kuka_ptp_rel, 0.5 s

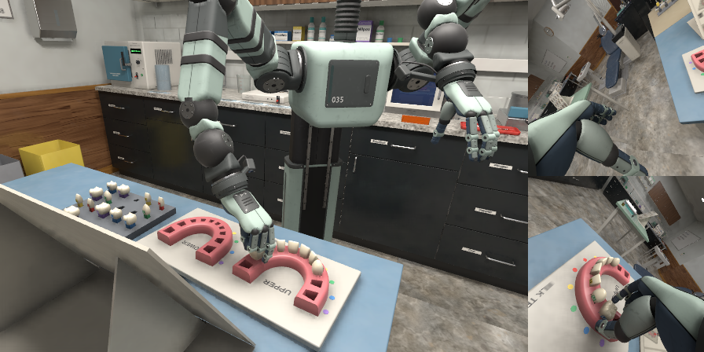R joints 133 31 -18 108 -28 -3 -64, 479 -325 49, 0 1 -100, 83 55 0, 22, tips 14 15 105, 12 63 105, 6 37 55, -8 35 49. L joints 145 10 55 117 54 -2 12, 472 45 230, 0 0 -100, -100 0 0, 81, tips 13 10 103, 18 -89 104, 3 -89 105, -11 -90 102. Torso joints 754. Base. Camera 933 -408 395, -90 19 -39, 20 98 2

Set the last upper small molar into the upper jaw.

R: PTP_REL {A1 1.57, A2 -0.44, A3 -0.54, A4 0.63, A5 0.24, A6 -0.64, A7 0.44}
R: GRIP(22.8)
R: SET_middle({middle_x 0.0, middle_y 0.1, middle_z 4.5})
R: SET_ring({ring_x 0.1, ring_y -1.5, ring_z 5.0})
L: PTP_REL {A1 0.03, A2 0.04, A3 0.01, A4 0.08, A5 0.01, A6 0.02, A7 0.03}
